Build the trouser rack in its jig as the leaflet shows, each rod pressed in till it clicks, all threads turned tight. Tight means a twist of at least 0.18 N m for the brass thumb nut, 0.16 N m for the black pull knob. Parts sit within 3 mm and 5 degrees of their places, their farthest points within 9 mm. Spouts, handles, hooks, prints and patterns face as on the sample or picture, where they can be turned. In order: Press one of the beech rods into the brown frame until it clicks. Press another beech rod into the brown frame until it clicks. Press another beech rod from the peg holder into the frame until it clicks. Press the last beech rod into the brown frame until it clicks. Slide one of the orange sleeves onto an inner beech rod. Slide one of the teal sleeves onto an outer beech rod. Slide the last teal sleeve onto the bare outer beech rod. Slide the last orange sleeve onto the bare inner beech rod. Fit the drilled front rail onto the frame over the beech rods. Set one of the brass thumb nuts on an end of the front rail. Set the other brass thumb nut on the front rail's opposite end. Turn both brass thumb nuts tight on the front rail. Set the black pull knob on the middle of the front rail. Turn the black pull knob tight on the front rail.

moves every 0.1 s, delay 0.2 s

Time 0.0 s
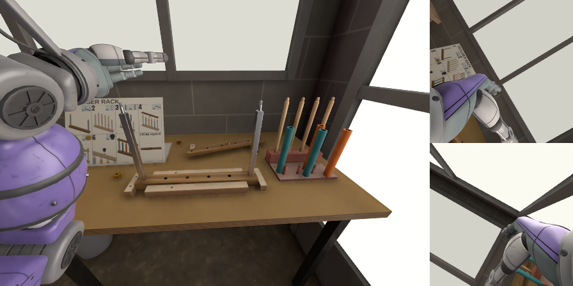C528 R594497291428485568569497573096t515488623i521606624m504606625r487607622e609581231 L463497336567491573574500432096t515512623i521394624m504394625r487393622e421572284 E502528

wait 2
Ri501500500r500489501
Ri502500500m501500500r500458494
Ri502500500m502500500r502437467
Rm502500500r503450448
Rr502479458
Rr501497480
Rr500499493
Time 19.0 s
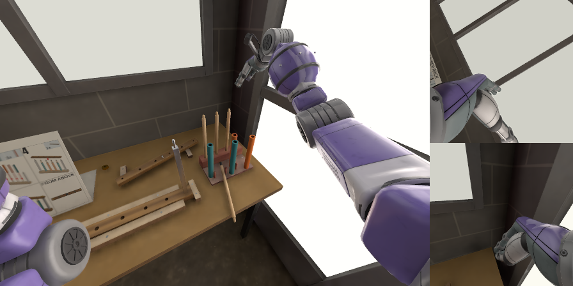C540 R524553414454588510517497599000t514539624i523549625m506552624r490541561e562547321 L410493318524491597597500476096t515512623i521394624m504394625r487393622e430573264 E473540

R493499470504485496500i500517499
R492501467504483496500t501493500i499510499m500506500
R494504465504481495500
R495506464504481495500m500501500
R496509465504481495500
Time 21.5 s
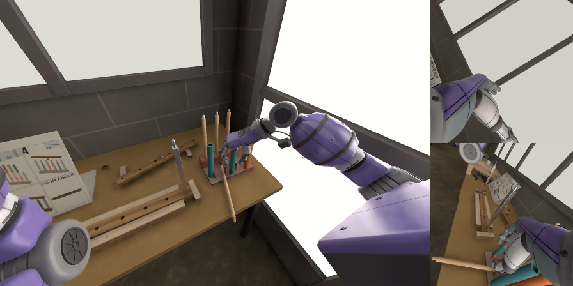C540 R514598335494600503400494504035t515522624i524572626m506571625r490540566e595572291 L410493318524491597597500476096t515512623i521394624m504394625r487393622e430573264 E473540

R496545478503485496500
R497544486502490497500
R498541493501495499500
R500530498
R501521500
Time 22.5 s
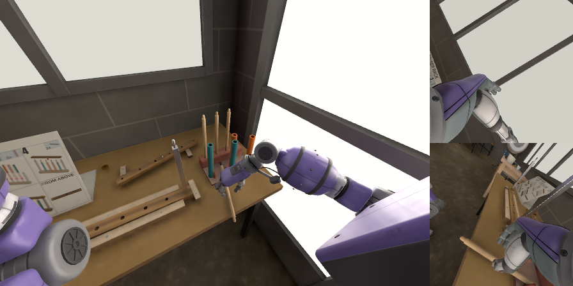C540 R512625326498600507402499482035t515522624i524572626m506571625r490540566e593580284 L410493318524491597597500476096t515512623i521394624m504394625r487393622e430573264 E473540

R500506500t500505500i500495499m500495500
R499513499t500505499i499496499m500498499r500500499
R499518498t500502500i500497500m500498500r501500500
R499519499499500499500t500501500m500499500
R499517499t500505499i500498499m500497499r500500499
R499512500500501500500t499500500i500499500m500500501r499500500
R500509499t500503500i500497500m500499500r500500499
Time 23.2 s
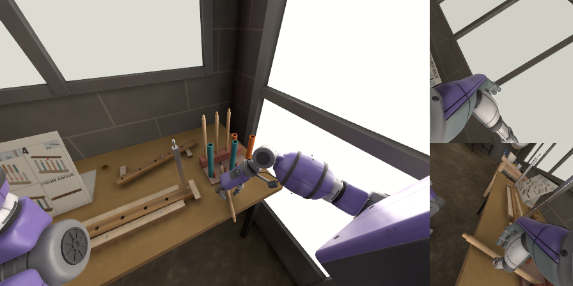C540 R512632326499600506402500482027t515526624i524568626m506568625r491540566e591583283 L410493318524491597597500476096t515512623i521394624m504394625r487393622e430573264 E473540

R500508499t500499501i500500501r500500501
R500505500t500503500i500499500m500498500
Rt500499500i500501500m500499500
hold
Rm500501500
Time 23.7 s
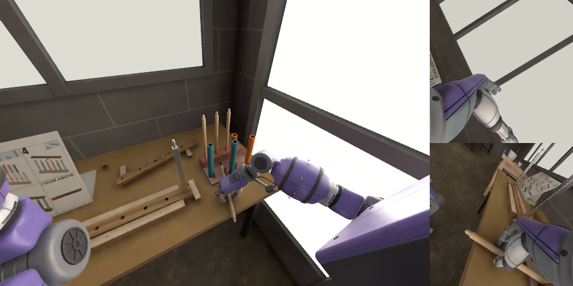C540 R512636326499600507401500483022t515529624i524566625m506566625r490540566e591584282 L410493318524491597597500476096t515512623i521394624m504394625r487393622e430573264 E473540

Rt500502500i500497500m500498500
Rt500505500i500495500m500495500
Ri500495500
Rt500504500i500494500m500495500
Rt500504500i500494500m500495500
Rt500504500i500494500m500495500
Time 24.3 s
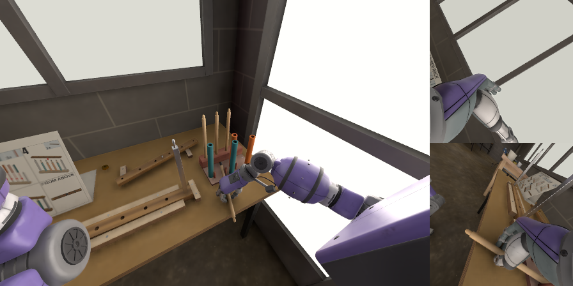C540 R512636326499600507401500483016t515531624i524562626m506562625r490540566e591584282 L410493318524491597597500476096t515512623i521394624m504394625r487393622e430573264 E473540

Rt500501499i499498499m500500499
Rt501506498i499497499m500499499r500500499
Rt501511496i499496498m500497498r500500497
Rt501512496i499495498m500495498
Rt501511497i499494498r500500497
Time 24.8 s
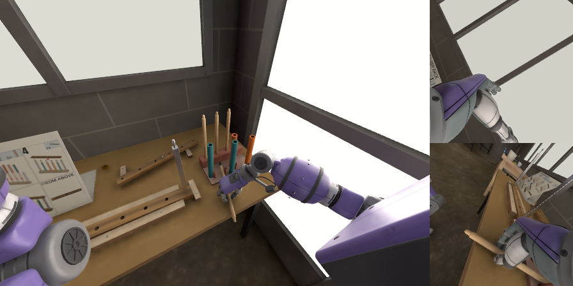C540 R512636326499600507401500483011t515533624i524558626m506559625r490540566e591584282 L410493318524491597597500476096t515512623i521394624m504394625r487393622e430573264 E473540

Rr500500497
hold
Rm499495498r500500497
hold
R500500499r500501497
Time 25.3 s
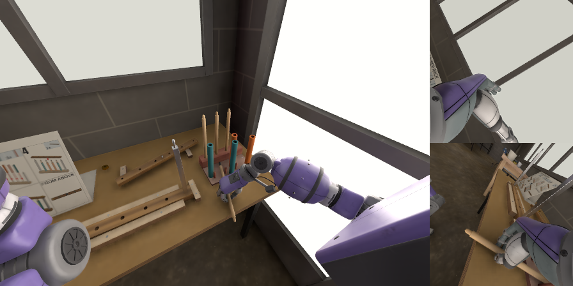C540 R512636326499600507401500483009t515534624i524558626m507559625r490540561e591584282 L410493318524491597597500476096t515512623i521394624m504394625r487393622e430573264 E473540

R501496497498500500500
R501492494496500499500
R501488492494500499500r500501498
R501487491494499499500
R502487491494500499500
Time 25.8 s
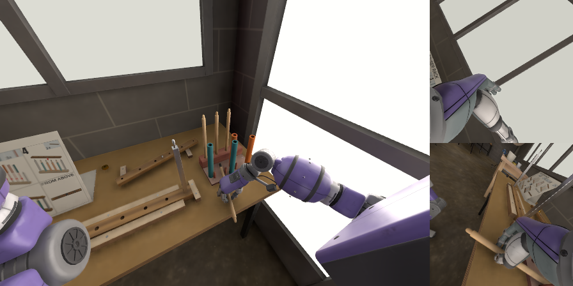C540 R512634324500600503401500483009t515534624i524558626m506559625r490541557e592583282 L410493318524491597597500476096t515512623i521394624m504394625r487393622e430573264 E473540

R502488491493500499500
R502486490492500499500
R501485489492500499500
R502483488491500498500
R503480486489500498500
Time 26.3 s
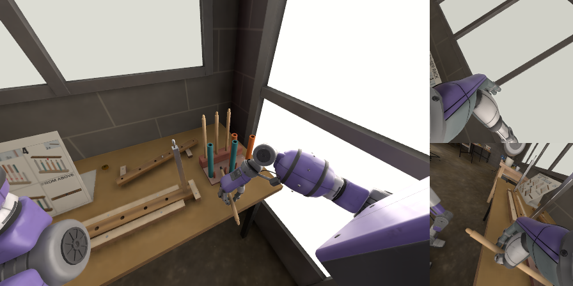C540 R513626318502599489401500483009t515534624i524558626m506559625r490542556e593580285 L410493318524491597597500476096t515512623i521394624m504394625r487393622e430573264 E473540

R503478485488500498500
R502478484487500498500
R503477483485500497500
R503475481483500497500
R503474482482500497500
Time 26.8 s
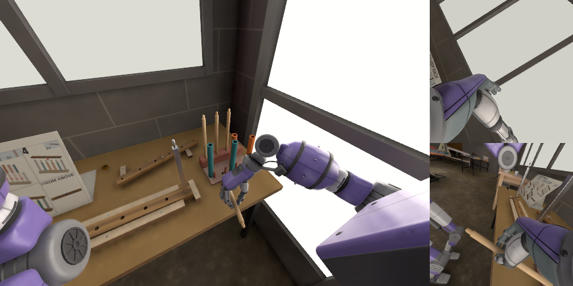C540 R515616310505595470401500483009t515534624i524558626m506559625r490542556e594578287 L410493318524491597597500476096t515512623i521394624m504394625r487393622e430573264 E473540

R503475484481500497500
R503476486480502497500
R502478489481505498500
R502480493483508498500
R503482495484511499500
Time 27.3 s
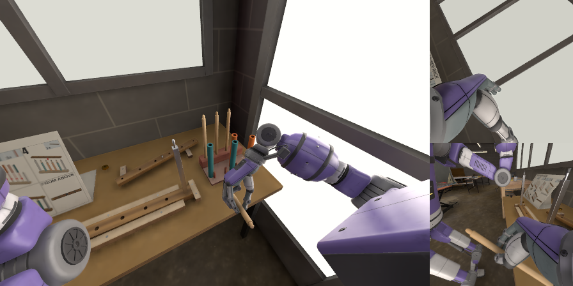C540 R517602300509580440401500485009t515534624i524558626m506559625r490542556e593576290 L410493318524491597597500476096t515512623i521394624m504394625r487393622e430573264 E473540

R503483497485513500500
R503485499486514500500
R502487500488515501500
R502488500488515501500
R503489500488516502500
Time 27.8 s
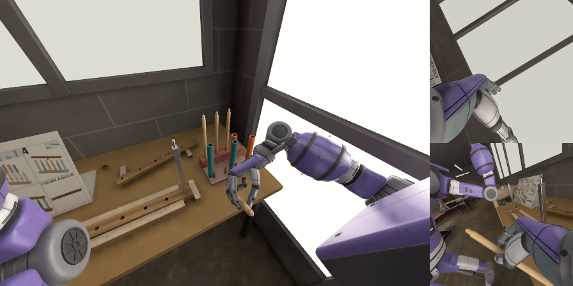C540 R517592298492560420400499510009t515534624i524558626m506559625r490542556e599572286 L410493318524491597597500476096t515512623i521394624m504394625r487393622e430573264 E473540

R503489500489516503500
R503490500490516503500
R503491500490516503500
R503493500490516504500
R503493499491516505500
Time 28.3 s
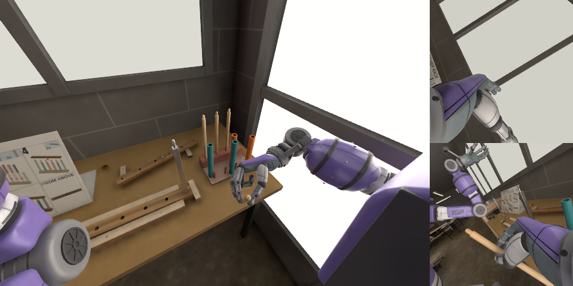C540 R518586298466542416407500538009t515534624i524558626m506559625r490542556e607569275 L410493318524491597597500476096t515512623i521394624m504394625r487393622e430573264 E473540

R503493499491516505500
R503493498491517506500
R503494498492517506500
R502495498493516506500
R502496498493516507500
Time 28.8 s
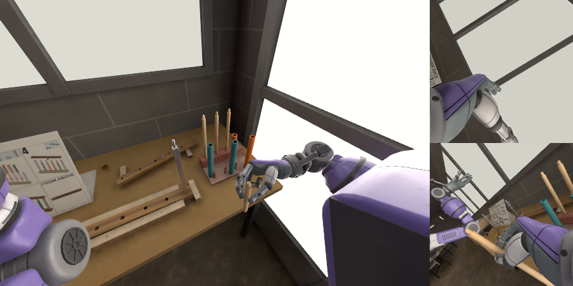C540 R518582298441526424421499562009t515534624i524558626m506559625r490542556e609572262 L410493318524491597597500476096t515512623i521394624m504394625r487393622e430573264 E473540

R502496498493517508500
R502496498494517508500
R502496498495516507500
R502496498495514506500
R501494498496512506500
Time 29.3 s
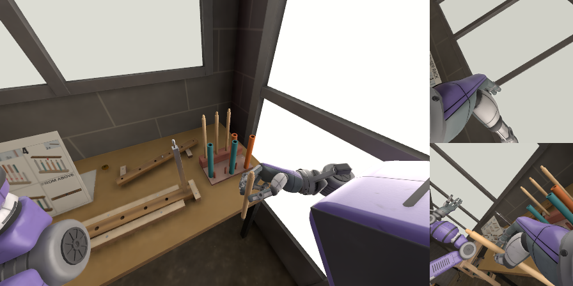C540 R518579297418509443443499582009t515534624i524558626m506559625r490542556e608578242 L410493318524491597597500476096t515512623i521394624m504394625r487393622e430573264 E473540

R500492498497509505500
R500491499498506503500
R500494500
hold
hold
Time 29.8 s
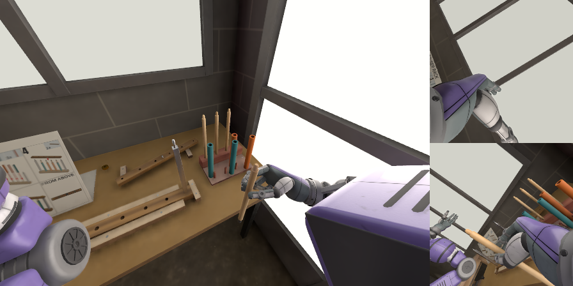C540 R518575297409500458458500591009t515534624i524558626m506559625r490542556e604579229 L410493318524491597597500476096t515512623i521394624m504394625r487393622e430573264 E473540

hold
hold
R500492500
R499483502
R495478510
R490477520
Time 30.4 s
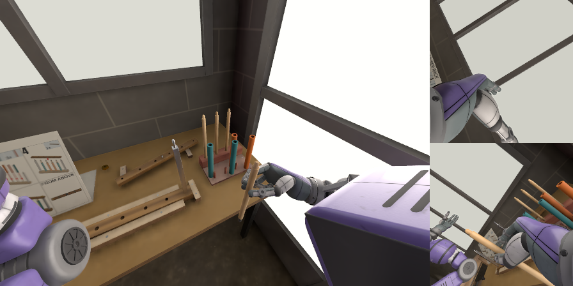C540 R518572298409500458458500591009t515534624i524558626m506559625r490542556e605578229 L410493318524491597597500476096t515512623i521394624m504394625r487393622e430573264 E473540

R486485529
R484493532e505498545
R487498526
R491499518
R496500509
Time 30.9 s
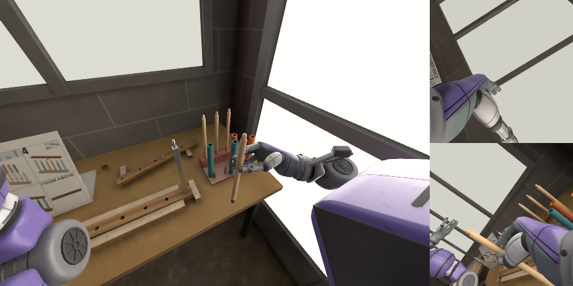C540 R512565309410500457457500590009t515534624i524558626m506559625r490542556e608577245 L410493318524491597597500476096t515512623i521394624m504394625r487393622e430573264 E473540

hold
R500500500
hold
hold
B499503500
B498508500
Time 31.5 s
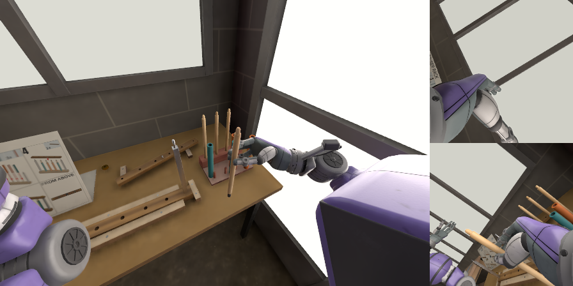C540 R511565313409500458458500591009t515534624i524558626m506559625r490542556e608577252 L410493318524491597597500476096t515512623i521394624m504394625r487393622e430573264 E473540

B498513500
B497519500
B495524500
B494528500
B494531500
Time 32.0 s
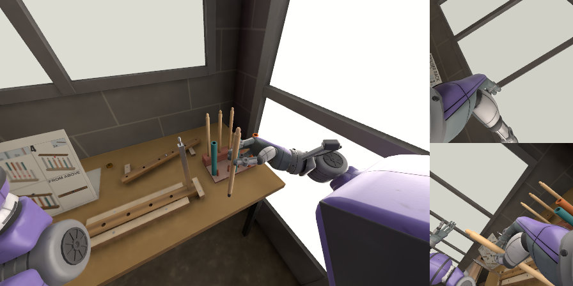C540 R511565313409500458458500591009t515534624i524558626m506559625r490542556e608577251 L410493318524491597597500476096t515512623i521394624m504394625r487393622e430573263 E473540

B493535500
B493536500
B492538500
B492538500
B493537500
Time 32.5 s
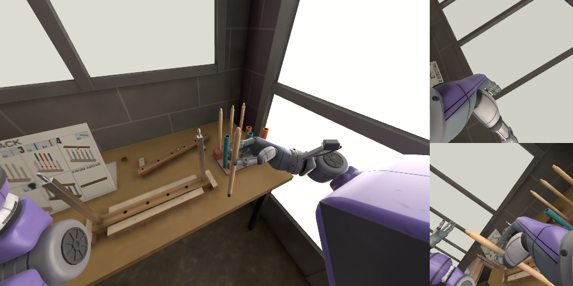C540 R511565313409500458458500591009t515534624i524558626m506559625r490542556e608577251 L410493318524491597597500476096t515512623i521394624m504394625r487393622e430573264 E473540

B493536500
B494534500
B494530500
B495526500
B495522500
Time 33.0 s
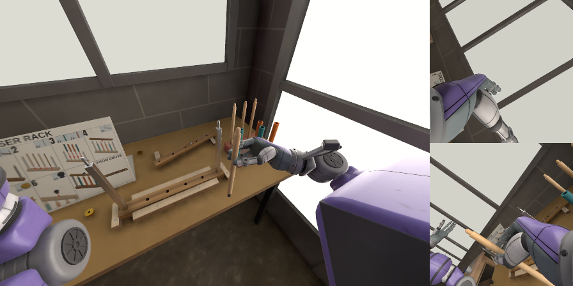C540 R511565313409500458458500591009t515534624i524558626m506559625r490542556e610577253 L410493318524491597597500476096t515512623i521394624m504394625r487393622e431573265 E473540

B496517500
B498512500
R501500501
hold
hold
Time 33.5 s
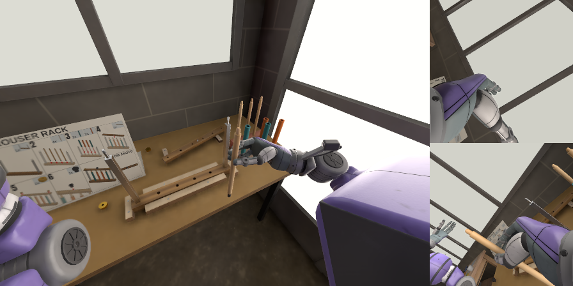C540 R511565313409500458458500591009t515534624i524558626m506559625r490542556e608577252 L410493318524491597597500476096t515512623i521394624m504394625r487393622e430573264 E473540

hold
hold
hold
hold
R499500501
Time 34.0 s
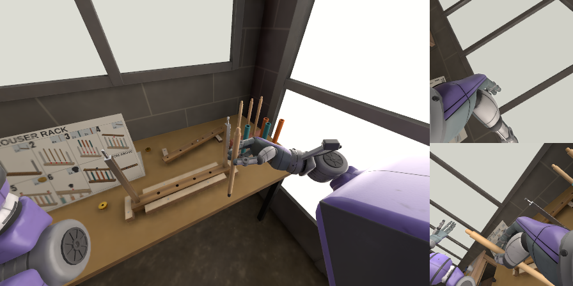C540 R511565313409500458458500591009t515534624i524558626m506559625r490542556e608577252 L410493318524491597597500476096t515512623i521394624m504394625r487393622e430573264 E473540

R494501506
R487503513500501500500
R478504522500502500500
R472505528500503500500
R465506534500504500500
R461508539500504499500
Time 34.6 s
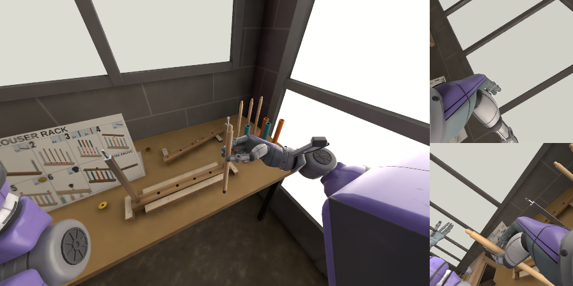C540 R504566319409500459459500591009t515534624i524558626m506559625r490542556e605578263 L410493318524491597597500476096t515512623i521394624m504394625r487393622e430573264 E473540

R458508540500505499500
R457506539499505500500
R454501532499506500500
R454496524500506499500
R466494510500505499500
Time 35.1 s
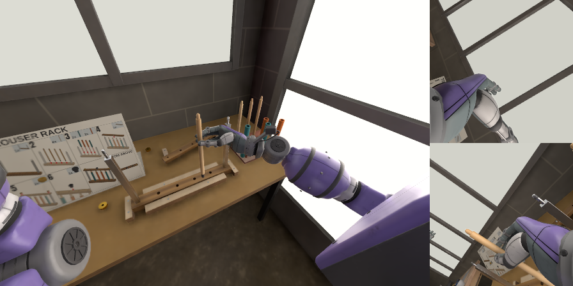C540 R483569339406499465465501594009t515534624i524558626m506559625r490542556e591580287 L410493318524491597597500476096t515512623i521394624m504394625r487393622e430573264 E473540

R479495496500503500500
R488496487t501509498i499493498r500501500
R492497488500501500500
R493499491500502499500
R491500490500502499500t502511497
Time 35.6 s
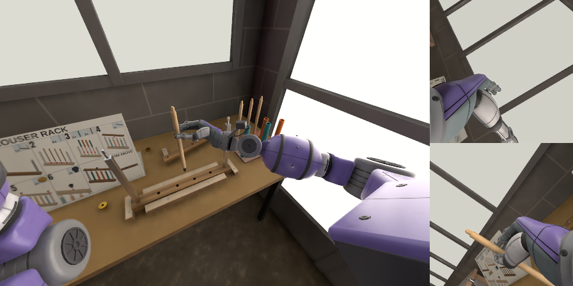C540 R469566340404499471471501596009t515534624i524557626m506559625r490543556e590562303 L410493318524491597597500476096t515512623i521394624m504394625r487393622e430573264 E473540

R488499489
R476506486499502500500
R460514481499503500500
R453520481500504499500
R455522484500503499500
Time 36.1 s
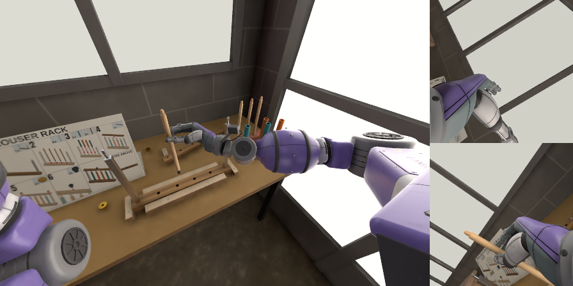C540 R460568334403499475475501597009t515533624i524557626m506558625r490543556e581558310 L410493318524491597597500476096t515512623i521394624m504394625r487393622e430573264 E473540

R467522489500502500500
R479523493500502500500
R489521496
R495518498
R499511500
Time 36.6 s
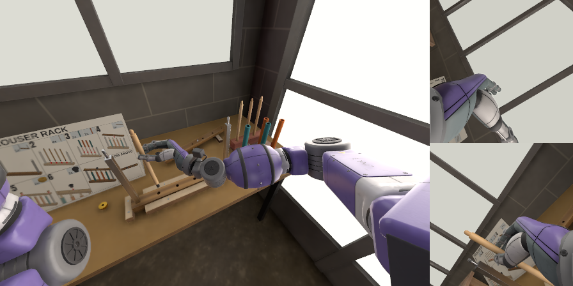C540 R443578328402500479479501598009t515533624i524557626m506558625r490543556e567566313 L410493318524491597597500476096t515512623i521394624m504394625r487393622e430573264 E473540

R500506500
hold
hold
hold
hold
